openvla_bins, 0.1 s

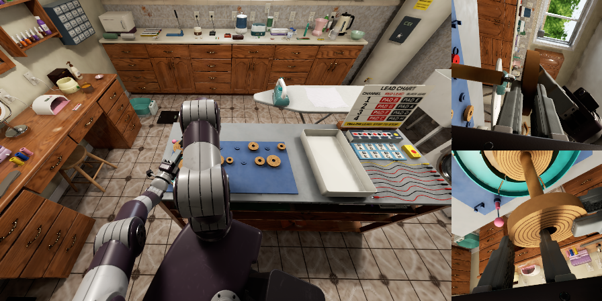R -208 -49 804, -59 35 73, -37 69 -63, 34. L -228 16 781, 30 -76 58, -1 -61 -79, 16. Base. Head -69 52. Camera 854, 0 -61 -79

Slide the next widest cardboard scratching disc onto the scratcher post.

128 128 128 128 128 128 86 128 128 128 127 128 128 36 128 128 128 128 128
